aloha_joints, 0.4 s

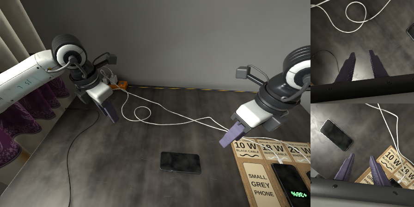R joints 94 57 -90 119 -87 84 30, 410 -201 141, 7 12 -99, 54 -84 -6, 44. L joints 66 45 -57 107 -106 99 20, 483 198 129, 15 -10 -98, -57 -82 0, 40. Torso joints 300. Base. Head 5 44. Camera 152 7 523, 72 6 -69, 9 -100 0
[1.150, 0.779, -0.998, 1.865, -1.852, 1.736, 0.342, 0.31, 1.634, 0.991, -1.569, 2.085, -1.525, 1.462, 0.529, 0.34, 0.300, 0.000, 0.000, 0.000, 0.086, 0.768]

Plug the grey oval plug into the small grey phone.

[1.155, 0.778, -0.996, 1.864, -1.848, 1.741, 0.343, 0.31, 1.599, 0.864, -1.553, 2.140, -1.690, 1.308, 0.538, 0.34, 0.298, 0.000, 0.000, 0.000, 0.087, 0.766]
